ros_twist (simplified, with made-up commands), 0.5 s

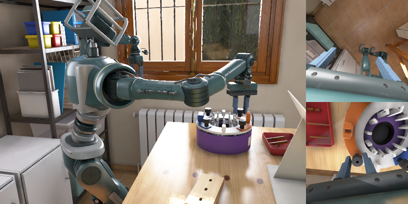R 503 -426 120, -2 0 -100, -93 38 2, 32. L 385 324 186, 0 0 -100, 0 -100 0, 110. Base. Camera -310 -1176 465, 46 85 -27, 88 -48 -3

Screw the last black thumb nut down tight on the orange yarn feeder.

right_twist: {linear: {x: 0.000, y: -0.001, z: 0.000}, angular: {x: 0.04, y: 0.01, z: 2.05}}
right_gripper: {position: 0.032}
left_twist: {linear: {x: 0.000, y: 0.000, z: 0.000}, angular: {x: 0.00, y: 0.00, z: 0.00}}
left_gripper: {position: 0.110}
cmd_vel: {linear: {x: 0.000, y: 0.000}, angular: {z: 0.000}}
